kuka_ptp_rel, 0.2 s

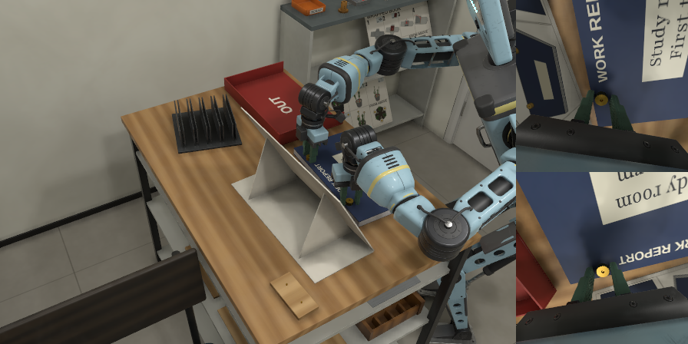R joints 125 -9 -102 43 -79 84 -159, 616 47 40, 0 0 -100, -50 86 0, 30. L joints 100 45 -65 108 78 -104 161, 497 230 38, -2 1 -100, -98 -21 1, 29. Torso joints 334. Base. Camera 645 1238 1020, 8 -74 -66, -99 -11 0

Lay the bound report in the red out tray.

R: PTP_REL {A1 0.03, A2 0.05, A3 -0.01, A4 0.11, A5 0.01, A6 -0.02, A7 0.06}
L: PTP_REL {A1 -0.18, A2 0.39, A3 0.14, A4 0.50, A5 -0.11, A6 0.32, A7 0.27}
L: GRIP(29.5)
